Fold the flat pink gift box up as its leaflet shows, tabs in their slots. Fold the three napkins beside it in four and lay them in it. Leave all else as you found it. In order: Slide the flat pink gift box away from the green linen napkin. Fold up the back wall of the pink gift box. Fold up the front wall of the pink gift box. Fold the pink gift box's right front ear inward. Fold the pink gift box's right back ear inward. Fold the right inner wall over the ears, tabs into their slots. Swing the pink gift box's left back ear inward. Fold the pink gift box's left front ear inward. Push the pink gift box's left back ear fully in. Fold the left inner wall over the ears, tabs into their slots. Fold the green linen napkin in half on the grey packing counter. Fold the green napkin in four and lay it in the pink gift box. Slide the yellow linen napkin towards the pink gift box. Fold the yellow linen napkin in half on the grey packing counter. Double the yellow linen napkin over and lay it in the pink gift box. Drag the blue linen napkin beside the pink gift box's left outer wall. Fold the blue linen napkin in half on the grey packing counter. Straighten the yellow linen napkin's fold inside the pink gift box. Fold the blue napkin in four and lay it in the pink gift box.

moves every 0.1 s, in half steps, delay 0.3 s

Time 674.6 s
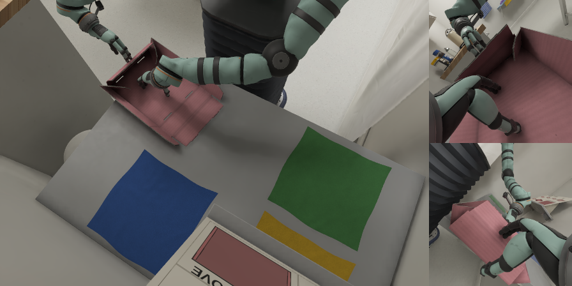C568 R419684401527594477572465440069t513498604i517581605m503579606e432648479 L448695373498600500589501455075t514502604i518414605m503415605e539638357

hold
Rm500501500
hold
hold
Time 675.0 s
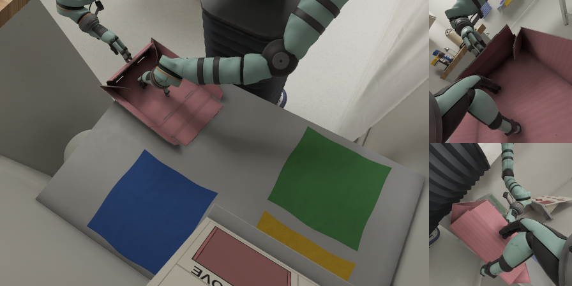C568 R419684401527594477572465440069t513498604i518581605m503579606e432648479 L448695373498600500589501455075t514502604i518414605m503415605e539638357

hold
Rm500502499
hold
hold
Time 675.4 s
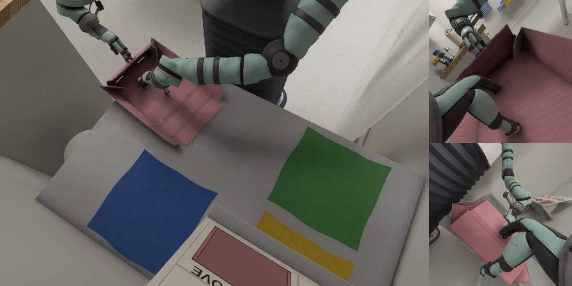C568 R419684401527594477572465440069t513498604i518581605m503579606e432648479 L448695373498600500589501455075t514502604i518414605m503415605e539638357

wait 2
Ri501499500
hold
Ri501498500
hold
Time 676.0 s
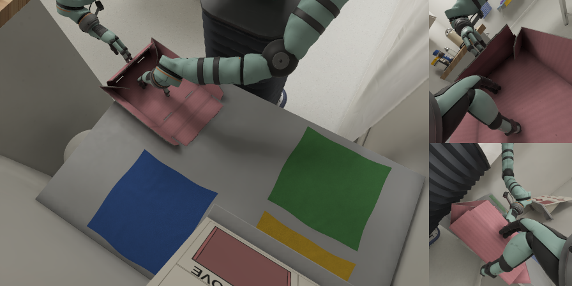C568 R419684401527594477572465440070t513498604i518581605m503581605e432648479 L448695373498600500589501455075t514502604i518414605m503415605e539638357

hold
Ri500498500
Rm500499500
hold
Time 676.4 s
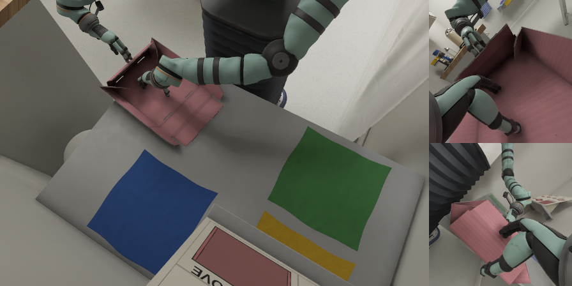C568 R419684401527594477572465440070t513498604i518581605m503581605e432648479 L448695373498600500589501455075t514502604i518414605m504415605e539638357

Ri500499501m500499501
hold
hold
hold
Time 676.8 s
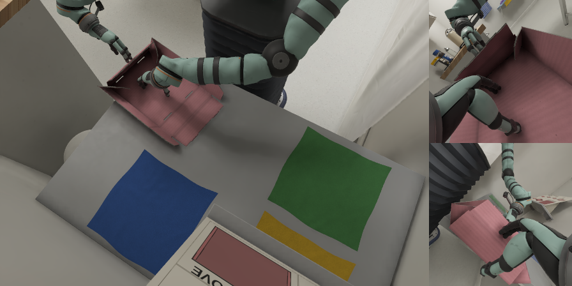C568 R419684401527594477572465440069t513498604i518580605m503580605e432648479 L448695373498600500589501455075t514502604i518414605m504415605e539638357

Rm500501500
hold
hold
Ri500499500
hold
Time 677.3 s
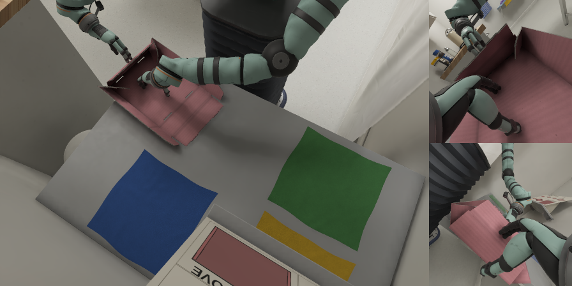C568 R419684401527594477572465440069t513498604i518580606m503580606e432648479 L448695373498600500589501455075t514502604i518414605m504415605e539638357

hold
Rm501501499
Lm500500502
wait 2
Rm499500501 Lt498500500m500500501
hold
Ri499500500
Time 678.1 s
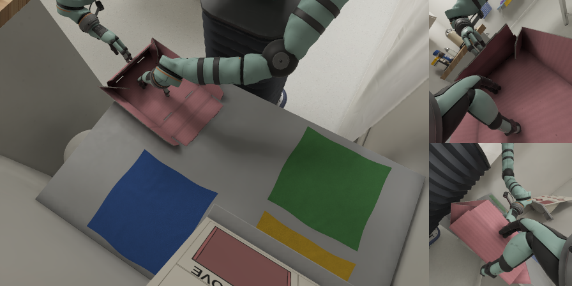C568 R419684401527594478572465440070t513498604i518580605m504581605e432648479 L448695373498600500589502455075t513502604i518414605m503415606e539639357

Rm500499500 Lt499500500
hold
hold
Lm501499501
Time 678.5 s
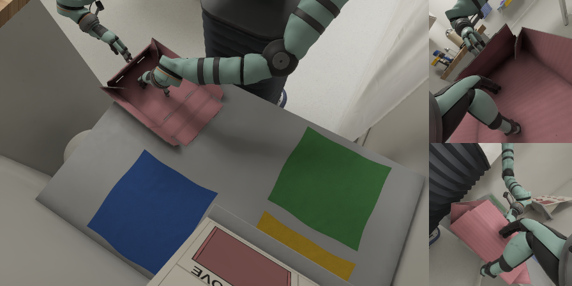C568 R419684401527594478572465440070t513498604i517580605m504581605e432648479 L448695373498600500589502455075t513503604i518414605m503415605e539639357

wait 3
Ri501500500
Lm501499500
hold
hold
Lt499500500
hold
Lm500499501
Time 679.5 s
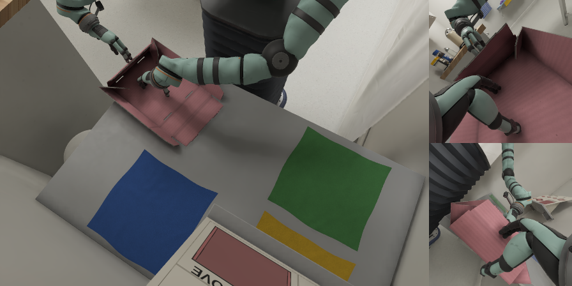C568 R419684401527594478572465440070t513498604i518581605m504580605e432648479 L448696373499600500589501455075t513502604i518414605m503415605e539638357

Ri499500500
hold
Lt500500499
Lm500499502
Lt500499500
Lt500500501
hold
R496496503
R489488508
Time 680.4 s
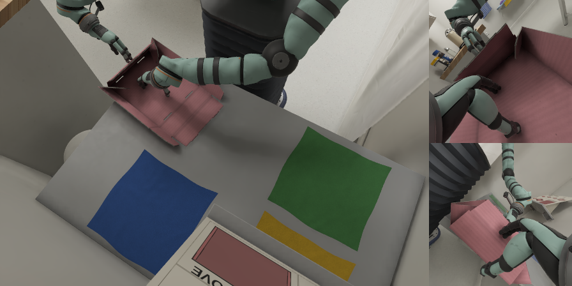C568 R419684401527594478572465440069t513498604i517580605m504580605e432648479 L448695373498600500589502455076t513503603i518414605m503414605e539639357

R482484514 Lt501500500
R478486518i500501500
R476492522
R472498524e494494504
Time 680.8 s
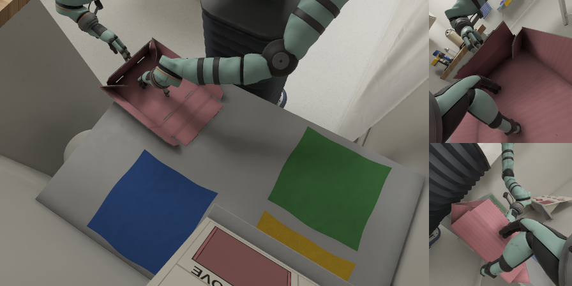C568 R417683402527594478572465440069t513498604i517580605m504580605e431646480 L447695373498600500589502455075t513502604i518414605m503415606e539638357

R472502524
R472506524 Lm500498500
R481508529m500501500
R498508535
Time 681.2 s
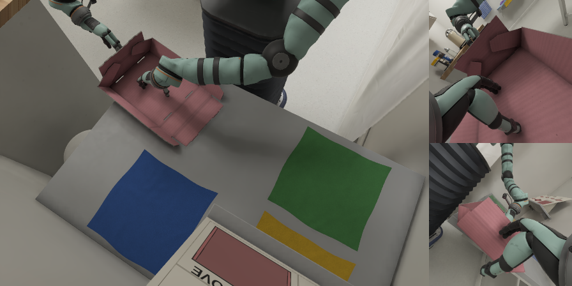C568 R411682407527594478572465440070t513498604i517581605m504580605e429645481 L447695373498600500589502455075t514502604i518414605m504415606e539639357

R516508541
R525508548
R534508553
R544508555
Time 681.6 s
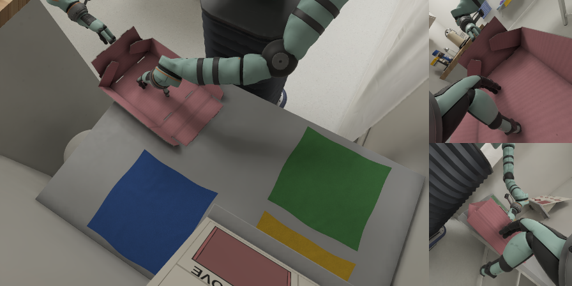C568 R409684414526594478572465440070t513498604i517581605m504581605e431644486 L447695373499600500589501455075t514502604i518414605m504415605e539638357

R552508557
R559508556e555504556
R563508549e559506547
R561508534 Lm500498501
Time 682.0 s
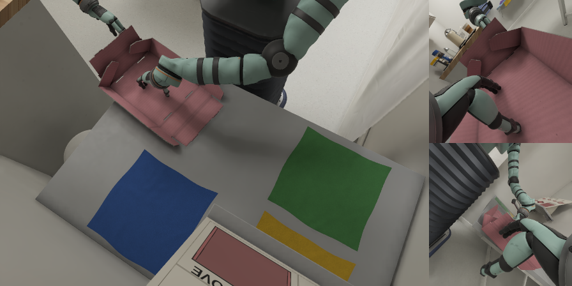C568 R417686426526594478572466440070t513498604i517581605m504581605e439644499 L447695373499600500589501455075t514502604i518414605m504415605e539638357

R563510513 Lt502500499
R569512491
R557510475 Lm500499502
R530504461 Lt502500501
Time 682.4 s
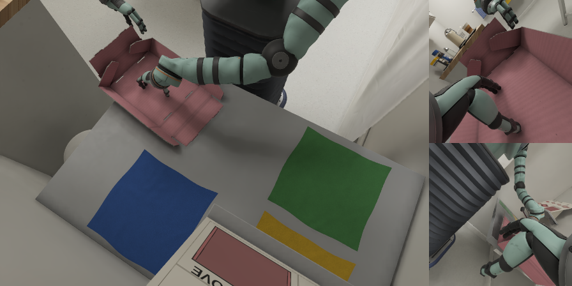C568 R430689435526594478572466440070t513498604i517581605m504581605e452645507 L448695373499600500589501455075t513502604i518414605m503414605e539638357

R503500457
R484498461 Lt502500501
R480496472
R489496486m499499500
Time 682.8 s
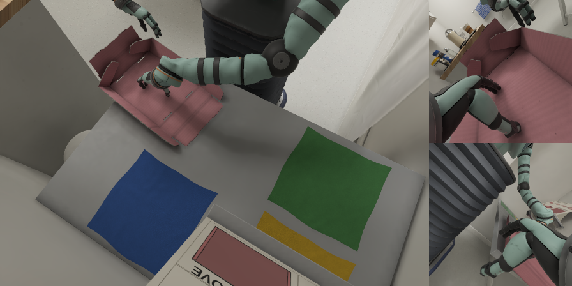C568 R440691429526594478572466440070t513498604i517581605m504581605e455649504 L448695373498600500589502455075t514502604i518414605m503414606e539638357

Lt502500499m500499500
hold
hold
hold
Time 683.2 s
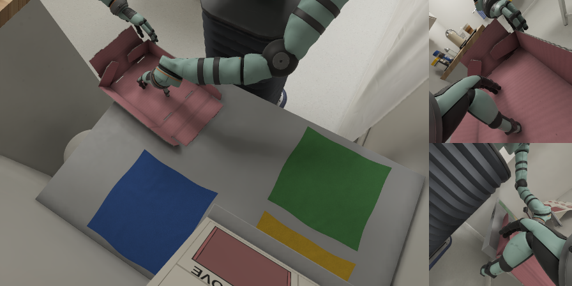C568 R437690425527594478572465440070t513498604i517581605m504581605e451650501 L448695373498600500589502455075t514502604i518414605m503415606e539638357

hold
Rm499498500
hold
hold
Rm499499501
Lm500500501
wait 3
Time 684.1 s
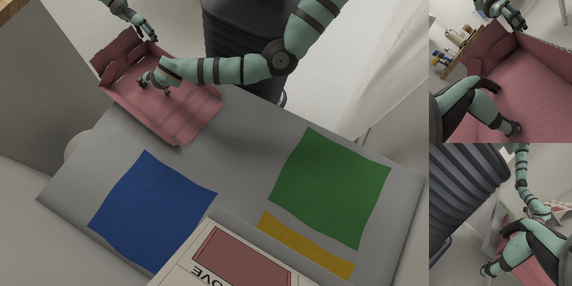C568 R437690425526594478572466440070t513498604i517581605m503581606e451650502 L448696373498600500589502455076t514503603i518414605m503414605e539638357

hold
Rm499499500 Lm500501502
hold
Rm499499499
hold
hold
hold
Rm500499500
hold
hold
R500498500
hold
Rm500500501
Lm500501501
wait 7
Rm500499499
hold
hold
hold
Rm499500500 Lt501500500m501502500
Rm499501500
hold
Rm500501501
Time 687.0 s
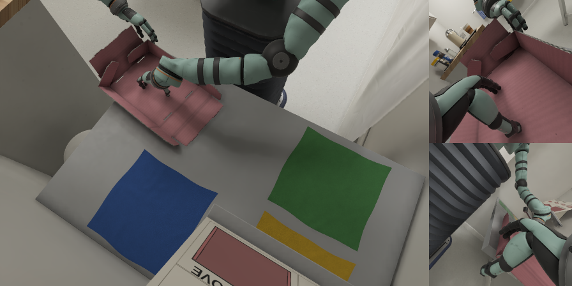C568 R437690425526594478572466440069t513498604i517581605m504580605e451650502 L448696373498600500589502455076t514503603i518414605m503414605e539638357

Lm500501502
hold
hold
hold
Rm500499500 Lm500502502
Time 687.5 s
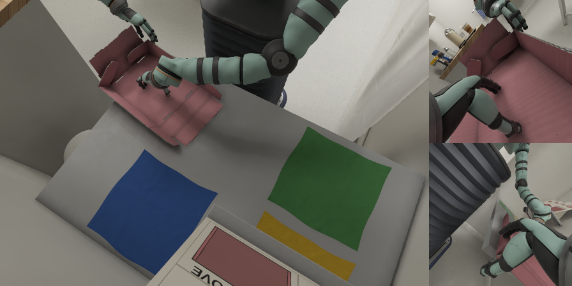C568 R437690425526594478572466440070t513498604i517581605m503581606e451650502 L447696373499600500589501455076t514503603i518414605m504414604e539638358

hold
Lt500500501
Rm499500499
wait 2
R514496518e520500514
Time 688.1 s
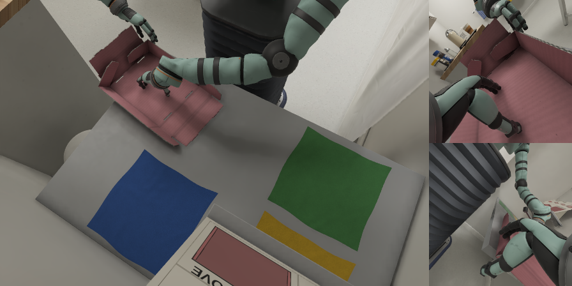C568 R437690425526594478572466440070t513498604i517581605m504580605e451650502 L447695373498600500589502455076t514503604i518414605m503415605e539638358

R523494536
R507494535m501500500 Lm500500501
R485492526
R459490529
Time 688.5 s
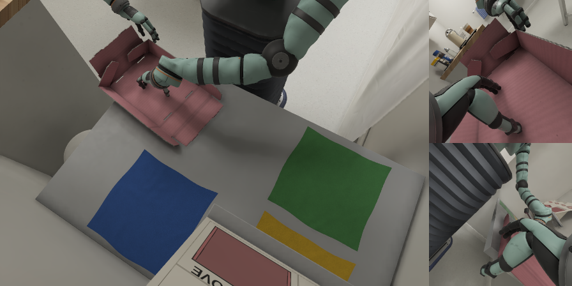C568 R439690429526594478572466440070t513498604i517581605m503581605e455649505 L447695373498600500589502455075t514503604i518414605m503415606e539638357

R440488535
R438490523
R439494506 Lm501500501
R433496478e451500460
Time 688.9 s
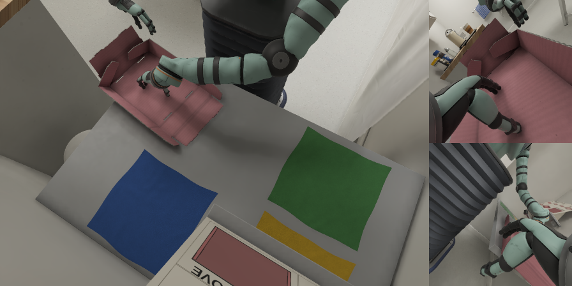C568 R431688436526594478572465440070t513498604i517581605m504581605e451644508 L447695373498600500589502455075t514503604i518414605m503415605e539638357

R429496454
R431494441503504504500
R435492437505506507500
R440490432507508508500
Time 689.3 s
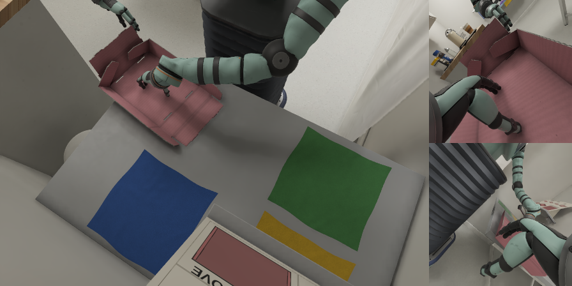C568 R416688432527594478572465440070t513498604i517581605m504581605e439643500 L447695373498600500589502455075t514503604i518414605m503415605e539639357

R441490429507512508500
R442490427506512510500
R447492427506512510500
R452494430507514508500
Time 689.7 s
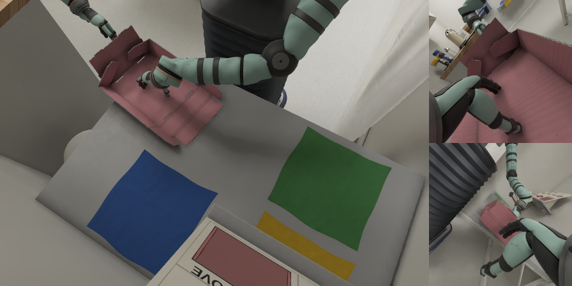C568 R402686417522596481570471434070t513498604i517581605m504581605e428642485 L447695373498600500589502455075t515503604i518414605m504415605e539639357

R457494432507518508500 Lm500499500
R468496433505522507500e494502444 Lt499500499
R480498432505526504500
R491500433503528504500
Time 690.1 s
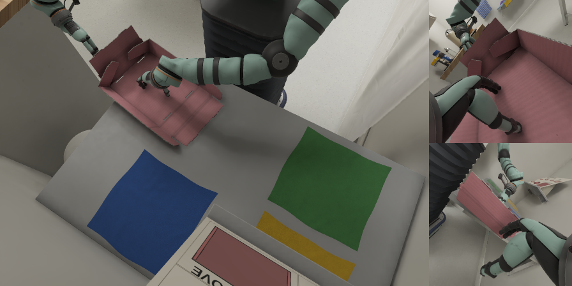C568 R390686402515598484564478426070t513498604i517581605m504581605e422640470 L447695373498600500589502455075t515503604i518414605m504415605e539639357

R499502435503526504500
R510508434501516503500
R524516434
R537514442 Lm500500502
